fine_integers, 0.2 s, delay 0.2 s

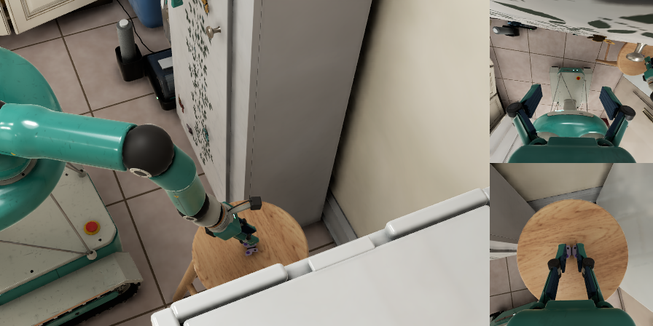R 502 -462 522, 55 -17 -82, -29 -96 0, 17. L 537 9 901, 0 0 -100, 0 -100 0, 96. Camera 55 -1134 1994, 30 48 -82, 87 -50 3
50235,-46171,52229,28814,-4207,9107,1728,53718,884,90088,31414,6,-23,9599

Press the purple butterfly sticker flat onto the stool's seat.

48465,-45629,58203,28800,-4223,9097,7984,53693,902,90091,31409,6,-3,9600
